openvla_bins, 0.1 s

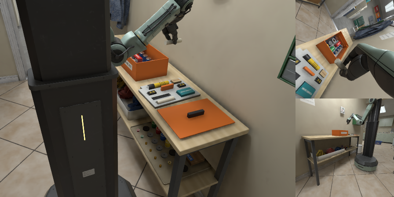R 122 -293 1148, 29 65 70, -55 -49 68, 6, tips 19 39 149, 21 74 150, 8 54 76, -13 51 68. Base. Camera 1471, 6 -83 -55

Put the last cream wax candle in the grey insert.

124 146 129 127 128 130 0 128 128 128 128 128 128 128 128 128 128 128 128 128 128 128
